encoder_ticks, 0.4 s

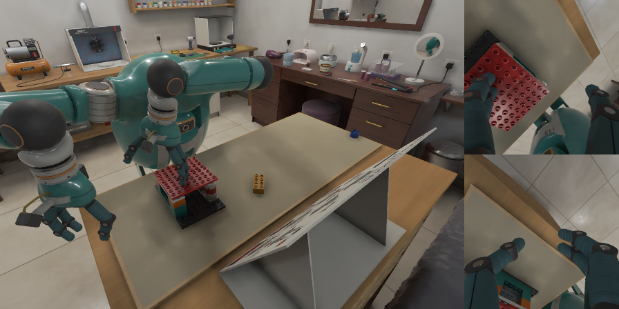R joints 108 96 -67 105 -75 99 -8, 469 -375 953, -3 -3 -100, -71 -70 5, 48, tips 0 -33 145, 12 32 146, -12 32 147. L joints 131 17 -68 72 -66 89 -52, 393 -196 979, -22 -19 -96, -71 -64 29, 126, tips 0 75 145, 12 -74 146, -12 -74 146. Torso joints 373. Base. Camera 886 -332 1334, -66 50 -56, 62 79 -2
3282,3138,1284,3243,1190,3170,1957,48,0,-33,145,12,32,146,-12,32,147,3542,2238,1269,2863,1292,3061,1455,126,0,75,145,12,-74,146,-12,-74,146,373,0,0,2048

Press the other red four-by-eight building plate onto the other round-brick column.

3282,3136,1283,3239,1190,3170,1955,48,0,-34,146,12,32,147,-12,31,146,3525,2232,1258,2878,1278,3041,1462,126,0,76,146,12,-74,147,-12,-74,147,372,0,0,2048
